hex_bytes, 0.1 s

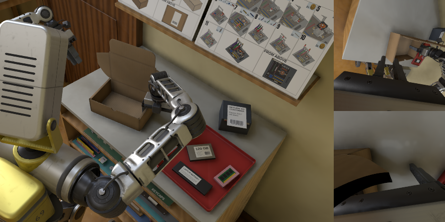R 32 912 823, 3 100 -1, 97 -3 -26, 108. L -316 760 983, 52 82 -24, 74 -57 -35, 22. Base. Camera 929, 5 72 69, 100 -7 0

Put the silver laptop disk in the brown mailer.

8077EF79883481380104F800800800800800800CCC800800800
